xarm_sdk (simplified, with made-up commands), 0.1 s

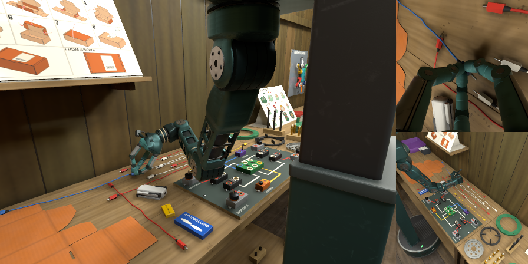R 546 -13 39, 24 59 -77, -24 -74 -63, 1, tips 0 -4 150, 10 6 151, -9 5 152. Base. Camera -155 391 396, 65 -71 -27, -75 -67 -3
arm.set_servo_cartesian([546.5, -12.8, 39.2, -140.6, -2.2, -19.7])
arm.set_gripper_position(8)
arm.move_thumb(0.0, -4.1, 150.3)
arm.move_index(10.5, 6.1, 151.2)
arm.move_middle(-9.4, 5.4, 151.6)
base.move(0.0, 0.0, 0.0)

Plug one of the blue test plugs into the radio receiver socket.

arm.set_servo_cartesian([534.9, -44.7, 38.3, -139.9, -2.5, -20.8])
arm.set_gripper_position(0)
arm.move_thumb(0.0, -5.7, 150.5)
arm.move_index(8.5, 5.1, 150.2)
arm.move_middle(-6.7, 4.6, 150.3)
base.move(0.1, 0.0, 0.0)
